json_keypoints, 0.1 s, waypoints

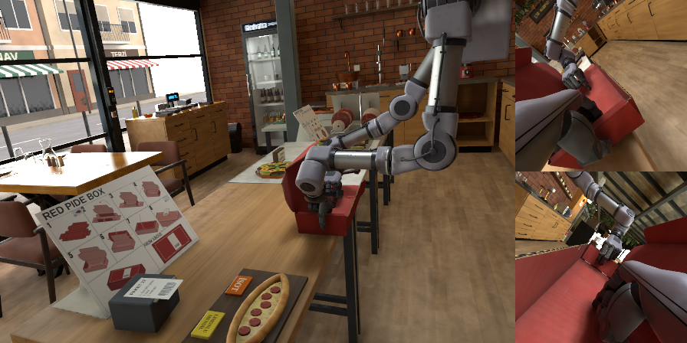R 430 6 813, -4 46 -89, -6 89 46, 0, tips 21 44 80, 21 49 125, 5 43 74, -11 40 66, -27 37 60. L 381 222 837, 8 -3 -100, -15 99 -4, 23, tips 16 -31 123, 22 -69 124, 5 -69 123, -12 -43 55, -28 -40 50. Base. Camera -37 1245 1339, 51 -81 -27, -86 -50 -11
{"right": {"points": [434.8, -48.8, 919.4, 430.2, -2.8, 808.3, 429.0, 15.0, 817.4], "thumb": [21.2, 44.3, 80.4], "index": [20.6, 49.1, 125.2], "middle": [5.0, 43.4, 74.2], "ring": [-11.3, 39.8, 66.2], "little": [-27.0, 37.4, 60.1]}, "left": {"points": [371.5, 226.3, 957.0, 377.4, 243.8, 836.4, 383.7, 201.2, 838.3], "thumb": [15.6, -30.9, 123.0], "index": [22.5, -69.2, 124.3], "middle": [5.0, -68.8, 122.7], "ring": [-11.9, -43.5, 54.8], "little": [-27.8, -40.4, 50.4]}, "base": [0.0, 0.0, 0.000]}

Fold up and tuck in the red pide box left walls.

{"right": {"points": [429.5, -49.3, 907.5, 426.6, -6.0, 795.2, 425.3, 12.0, 803.9], "thumb": [21.3, 43.9, 79.9], "index": [18.7, 26.7, 114.1], "middle": [5.0, 43.8, 74.3], "ring": [-11.1, 39.9, 66.5], "little": [-26.9, 37.3, 59.4]}, "left": {"points": [368.8, 227.9, 950.4, 374.3, 249.0, 830.4, 380.9, 205.4, 831.1], "thumb": [15.6, -27.6, 123.0], "index": [22.5, -68.8, 124.3], "middle": [5.0, -70.0, 122.7], "ring": [-11.7, -42.1, 56.9], "little": [-27.6, -40.5, 50.4]}, "base": [0.0, -0.2, 0.000]}
